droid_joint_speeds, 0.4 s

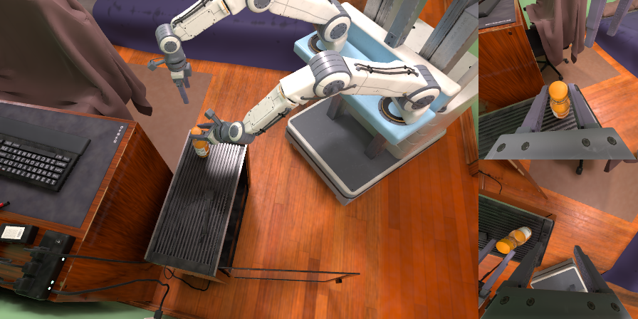R joints 14 50 61 0 68 -163, 825 -318 750, 0 0 -100, -51 -86 0, 65. L joints -20 59 78 96 33 57, 868 -176 703, 39 -73 -56, -88 -48 1, 40. Torso joints 485. Camera 985 407 1568, -19 -41 -89, -84 53 -6

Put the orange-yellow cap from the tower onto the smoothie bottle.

[0.00, 0.00, 0.00, 0.00, 0.00, 0.00, 0.19, -0.07, 0.02, -0.28, -1.07, -0.08, 1.11, 1.00, 0.000]
